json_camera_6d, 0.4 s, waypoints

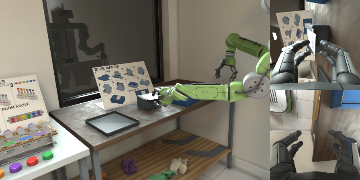R 622 -85 1394, -5 94 34, -73 -27 63, 74, tips 18 -45 146, 18 45 147, -18 45 146, -18 -46 147. L 132 49 1192, -36 16 92, 20 97 -9, 28, tips 18 22 147, 18 -23 147, -18 -22 147, -18 22 147. Base. Camera 426, -7 -97 -24
{"right": {"position": [0.622, -0.085, 1.394], "rotation": [-0.684, 0.221, -0.695, -0.728, -0.268, 0.631], "gripper": 0.074, "thumb": [0.018, -0.045, 0.146], "index": [0.018, 0.045, 0.147], "middle": [-0.018, 0.045, 0.146], "ring": [-0.018, -0.046, 0.147]}, "left": {"position": [0.132, 0.049, 1.192], "rotation": [0.911, -0.156, 0.381, 0.204, 0.975, -0.089], "gripper": 0.028, "thumb": [0.018, 0.022, 0.147], "index": [0.018, -0.023, 0.147], "middle": [-0.018, -0.022, 0.147], "ring": [-0.018, 0.022, 0.147]}, "base": [0.000, 0.000, 0.000]}

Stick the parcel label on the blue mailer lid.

{"right": {"position": [0.622, -0.085, 1.394], "rotation": [-0.684, 0.221, -0.695, -0.728, -0.269, 0.631], "gripper": 0.074, "thumb": [0.018, -0.046, 0.146], "index": [0.018, 0.045, 0.147], "middle": [-0.018, 0.045, 0.146], "ring": [-0.018, -0.045, 0.147]}, "left": {"position": [0.121, 0.052, 1.217], "rotation": [0.909, -0.154, 0.386, 0.188, 0.981, -0.050], "gripper": 0.014, "thumb": [0.018, 0.014, 0.147], "index": [0.018, -0.015, 0.147], "middle": [-0.018, -0.014, 0.147], "ring": [-0.018, 0.015, 0.147]}, "base": [0.000, 0.000, 0.000]}
